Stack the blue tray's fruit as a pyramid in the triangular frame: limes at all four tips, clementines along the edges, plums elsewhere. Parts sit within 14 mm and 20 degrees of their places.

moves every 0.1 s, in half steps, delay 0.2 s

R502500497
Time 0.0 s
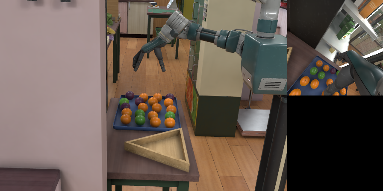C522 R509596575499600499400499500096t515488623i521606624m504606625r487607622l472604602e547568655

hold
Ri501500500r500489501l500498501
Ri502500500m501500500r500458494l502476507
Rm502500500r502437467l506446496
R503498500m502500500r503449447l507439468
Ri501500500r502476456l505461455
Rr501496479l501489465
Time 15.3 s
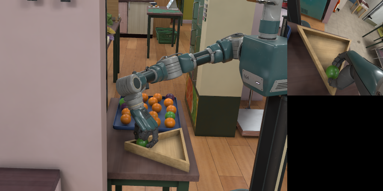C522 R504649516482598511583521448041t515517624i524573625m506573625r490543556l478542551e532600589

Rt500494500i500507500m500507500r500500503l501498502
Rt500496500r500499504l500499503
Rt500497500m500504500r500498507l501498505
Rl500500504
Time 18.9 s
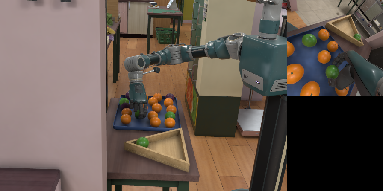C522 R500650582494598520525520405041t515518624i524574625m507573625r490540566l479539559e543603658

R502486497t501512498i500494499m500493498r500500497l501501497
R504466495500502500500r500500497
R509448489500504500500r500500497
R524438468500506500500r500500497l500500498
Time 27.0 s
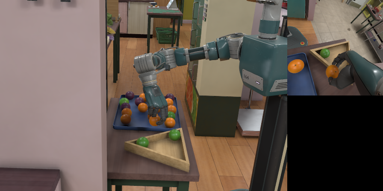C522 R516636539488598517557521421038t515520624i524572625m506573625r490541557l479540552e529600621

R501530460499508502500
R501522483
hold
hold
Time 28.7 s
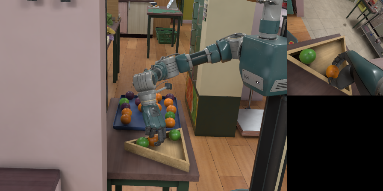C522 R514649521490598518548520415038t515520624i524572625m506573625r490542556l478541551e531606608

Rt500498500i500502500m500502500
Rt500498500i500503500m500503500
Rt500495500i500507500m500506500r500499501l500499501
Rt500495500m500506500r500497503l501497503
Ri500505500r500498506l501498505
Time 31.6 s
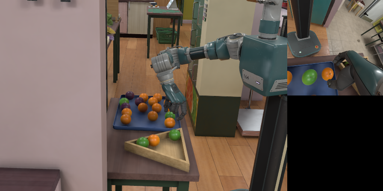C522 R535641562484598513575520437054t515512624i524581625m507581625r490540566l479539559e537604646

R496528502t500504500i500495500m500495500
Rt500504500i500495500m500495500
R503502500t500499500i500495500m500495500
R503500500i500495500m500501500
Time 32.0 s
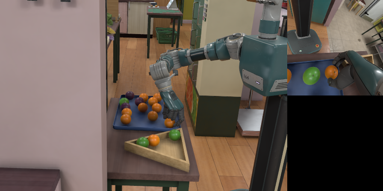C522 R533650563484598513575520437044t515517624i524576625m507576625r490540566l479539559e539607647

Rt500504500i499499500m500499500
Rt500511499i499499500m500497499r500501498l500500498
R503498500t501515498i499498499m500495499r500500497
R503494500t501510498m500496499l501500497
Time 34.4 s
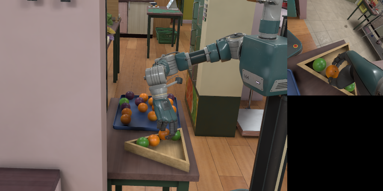C522 R525646527490598518549521415037t515519625i524572625m506572625r490542556l478541551e531606616

hold
hold
Rt500506499i500497499m500497499
Rt501500500i500501500m500500501
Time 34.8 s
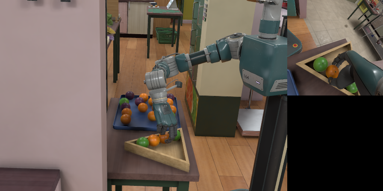C522 R525649527489598518549521415038t515519625i524572625m506572625r490542556l478541551e531607616

Rt500499500m500501500
Rt500499500i500502500m500502500
Rt500498500i500502500m500502499
Rt500498500i500503500m500503500
Rt500493500i500507500m500507500r500500503l500500502
Rt500495500r500499504l500499503
Rt500497500r500498508l501498506
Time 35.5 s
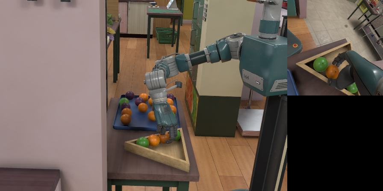C522 R525649527490598518549521415044t515516625i524575625m506575625r490542556l478541551e531607616

hold
R501496498l500500503
R502492497r500500502l500500502
R503478500502500501500r500500502l500500502
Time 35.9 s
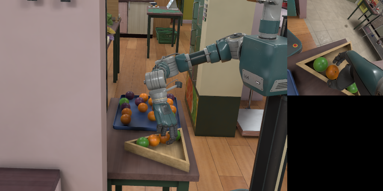C522 R525649527490598518549521415054t515512625i524581625m506581625r490540564l479539557e531607616

R502460504503498502500
R499448524506496505500
R495446552508492506500
R493458575509490507500
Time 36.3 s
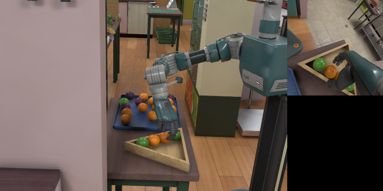C522 R525643528488597519550523416054t515512625i524581625m506581625r490540566l479540559e530605616

R489482590512490507500
R489502595512492507500
R489512595511492506500e514490574
R488514597511490506500e518490575
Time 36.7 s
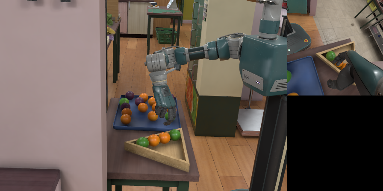C522 R522636545481595525554532422054t515512625i524581625m506581625r490540566l479540559e530600626

R488514597512490507500e522492573
R491516584511492506500e522492563
R494520566508494506500
R497516540505496504500
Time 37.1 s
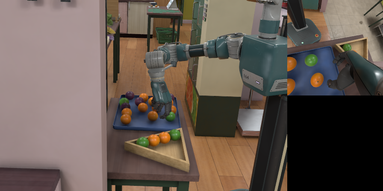C522 R519639567474591531557540428054t515512625i524581625m506581625r490540566l479540559e534598643

R501508516
hold
hold
hold
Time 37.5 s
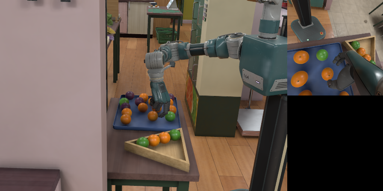C522 R518642575472590533558543431054t515512625i524581625m506581625r490540566l479540559e537597650

R494524508t500505500i500495500m500495500
R488546516
R489542514t500505500i500495500m500495500
R494524508t500504500i500495500m500495500
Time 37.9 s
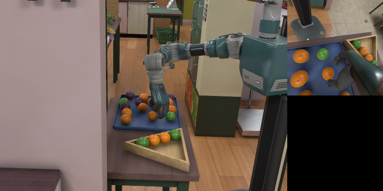C522 R517644575472590533558543431053t515512625i524580625m506580625r490540566l479540559e537598651

R499512504t500504500i500495500m500495500
Rt500500499i500495500m500495500
Ri499500500m501500500
Rt500506499i500499499m500499499r500500499
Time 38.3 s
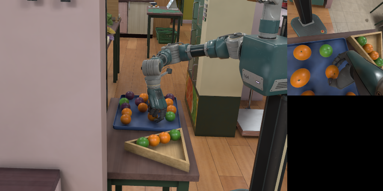C522 R515651578472590533558543431041t515517625i524573625m506573625r490540566l479540559e539600652

Rt501511499i500498499m500498499r500500497l500500498
Rt501513498i500495499m500495498
R502492497m500495499r500500497l501500497
R502484497i499494500m500494499r500500497
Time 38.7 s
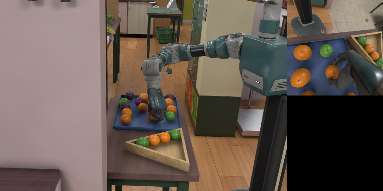C522 R515651578472590533558543431040t515518624i524573625m506573625r490540564l478540558e539600652

R502470491t501510499r500500497l501501498
R502456478502498501500i499494499r500500497l500501498
R502450448502496501500r500500497l500500498
R501454420500494500500l500500498
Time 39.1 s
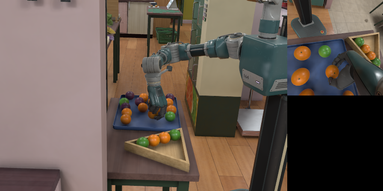C522 R515646577472590533558543431038t515519624i524572626m506572625r490540561l479540555e538599652

R502466403500492500500t500511498r500501497l500501498
R501476400500494500500e469490406
R503482398500494500500e475486405
R503484398499492502500r500501499l500501499
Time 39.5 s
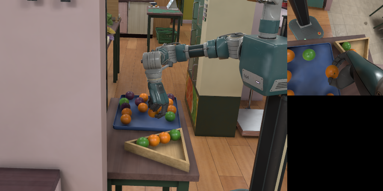C522 R515638559470590532561544434038t515519624i524572625m506572625r490541558l479541552e532597637

R501484397499492502500
R501484397500494500500
R503484398500494500500r499501499
R503490398499494502500
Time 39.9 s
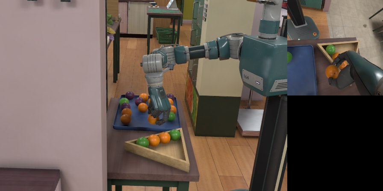C522 R515634537469590531565543437038t515519624i524572625m506572625r490542556l478542551e527595615

R501506400499492502500
R501522410499492502500
R504540440
R502546471499496502500
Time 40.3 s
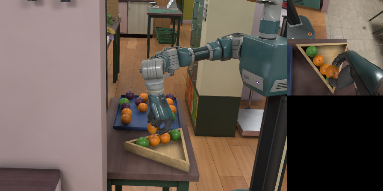C522 R515634515468590529568543441038t515519624i524572625m506572625r490542556l478542551e529592593

R502532491
hold
hold
hold
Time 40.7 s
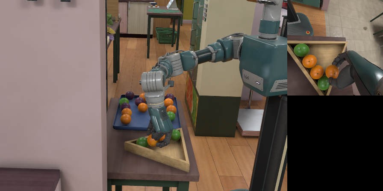C522 R514642508467590528569544442038t515519624i524572625m506572625r490542556l478542551e532595584

R502522501
R503542502e502512504
R503536502e503512500
R503516500
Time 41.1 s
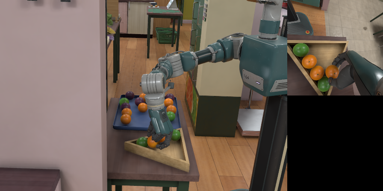C522 R515645509467590528569543442038t515519624i524572625m506572625r490542556l478542551e533596584

R504508498
R503502500
hold
hold
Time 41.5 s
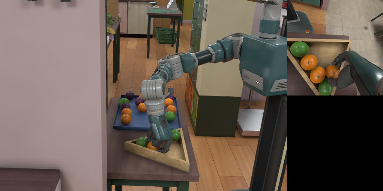C522 R515649509467590528569544442038t515519624i524572625m506572625r490542556l478542551e533598585

Rt501505499i500497499m500497499
Rt500499500i500499500m500499500
Ri500501500m500501500
Rt500499500i500502500m500502500
Rt500499500i500503500m500503500
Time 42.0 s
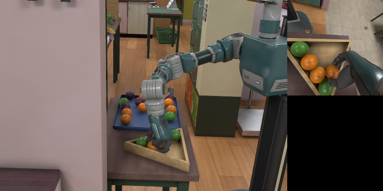C522 R515649509467590528569544442040t515517624i524572625m506572625r490542556l478542551e533598585

Rt500498500i500503500m500503500
Rt500494500i500507500m500509500r500500503l501498502
Rt500496500m500509499r500499503l500499503
Rt500497500m500508499r500498507l501498505
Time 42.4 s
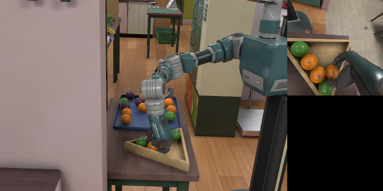C522 R515649509467590528569544442044t515516624i524575625m506575626r490542556l478542551e533598585

Rt500498500l500499503
R501496498r500500504
R501488498r500500502l500500502
R503472500r500500502
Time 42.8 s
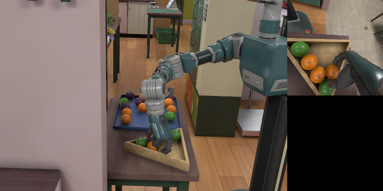C522 R515649509467590528569544442054t515513624i524581625m507584625r490540563l478540556e533598585

R502454501m499499501r500500502
R496438515498500499500t500501500m499498501r500500502l500500502
R489428540498498496500m500497500
R480442568498498496500
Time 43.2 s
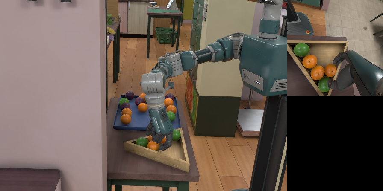C522 R515643509466590528569544442056t515512624i524581625m506585625r490540565l478540558e532595585

R473470588498498496500l501499501e479490580
R470494598498498496500m500499500
R469504600498498496500
R469510600498498496500
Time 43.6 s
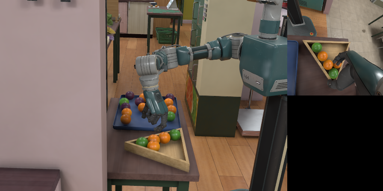C522 R510632522468591525571541442054t515512624i524581625m506582625r490540566l478540559e528591598

R470512598500498497500
R470510598500496497500
R470510598498496496500
R470510598498498496500e514500579
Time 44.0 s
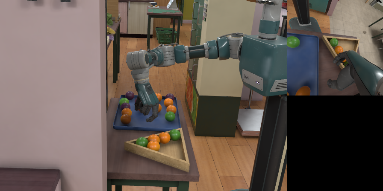C522 R502634547470593523573538443054t515513624i524581625m506581625r490540566l479539560e527594618

R469510600500498497500
R470508598500498497500
R470510598498498496500
R470510598498498496500
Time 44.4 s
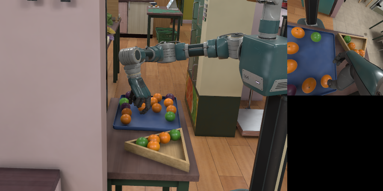C522 R496636566472594521575535444054t515513624i524581625m506581625r490540566l479539560e530595635

R469510600498498496500
R473514588498498499500
R479518567498498499500
R488514541e506498515
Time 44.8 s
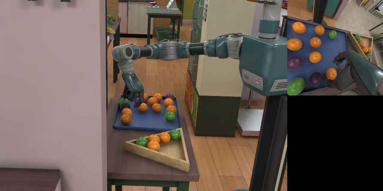C522 R488639591474595518577531445054t515513624i524581625m506581625r490540566l479539560e535595648

R497506518e502496507
Re499494502
hold
hold
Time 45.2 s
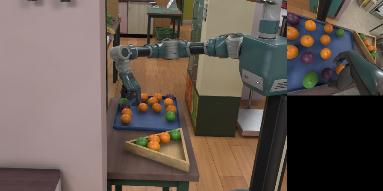C522 R486642598475595517578531445054t515513624i524581625m506581625r490540566l479539560e538595652

hold
R495524504t500505500i500495500m500496500
R488546509
R489544507t500505500i500495500m500495500
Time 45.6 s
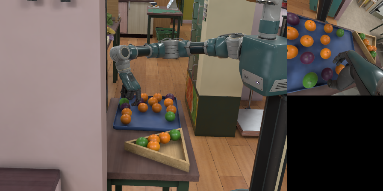C522 R485642598475595517578531445053t515513624i524581625m506581625r490540566l479539560e537594652

R495526504t500504500i500495500m500496500
R500512503t500504500i500495500m500496500
Rt500499500i500495500m500496500
R503500500i500501500m500496500
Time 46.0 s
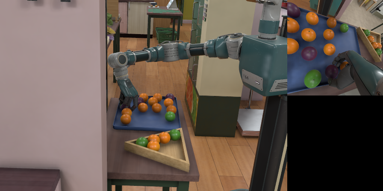C522 R483650600475595518578531445042t515518624i524574625m506575625r490540566l479539560e537597651

Rm500496500
Rm500499500
Rt501506500i499497500r500500499l500500499
R503492500t501511499i499494499m500498499r500500497l500500498
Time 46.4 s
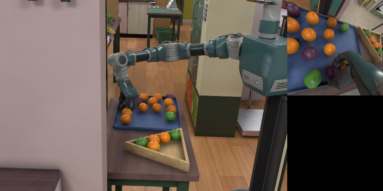C522 R483650600475595518578531445042t515515624i524574625m506571625r490540566l479539560e538597651

R501484498t501513498i499493499m500496499l501500497
R502466497500502500500t500509499r500500497
R506446492500506500500t500507499m500495499r500500497l501501497
R515428471500508500500t500507499i500494499r500500497
